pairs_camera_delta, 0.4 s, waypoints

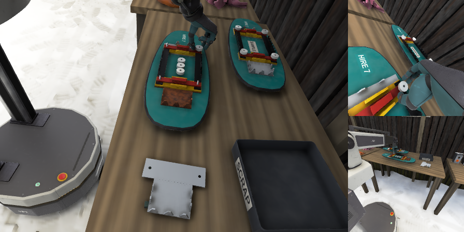R 94 -260 817, -12 67 73, 91 -22 35, 31, tips 15 24 122, 24 71 123, 6 71 123, -8 30 74, -18 31 65. Base. Camera 1338, 10 -67 -73

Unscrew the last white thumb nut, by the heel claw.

position x=+1 y=-2 z=+1 rotation rx=-5.9 ry=+33.6 rz=+35.5 grip=+1 thumb thumb_x=+0 thumb_y=-1 thumb_z=+0 index index_x=+0 index_y=+0 index_z=+0 middle middle_x=+0 middle_y=+0 middle_z=+0 ring ring_x=+0 ring_y=+1 ring_z=+3 little little_x=+0 little_y=+2 little_z=+6 | base forward=+0 left=+0 turn_left=+0.0
